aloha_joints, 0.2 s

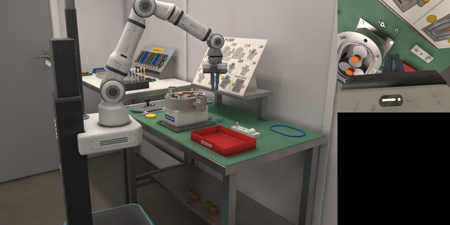R joints 12 18 104 0 58 -60, 545 -109 191, 1 -1 -100, 74 -67 1, 8. Torso joints 420. Base. Camera -307 -1525 529, 38 89 -27, 92 -40 -2
[0.218, 0.319, 1.809, -0.007, 1.007, -1.054, 0.08, 0.420, 0.000, 0.000, 0.000]

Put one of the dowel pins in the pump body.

[0.115, 0.247, 1.872, -0.001, 1.022, -0.956, 0.00, 0.419, 0.000, 0.000, 0.000]
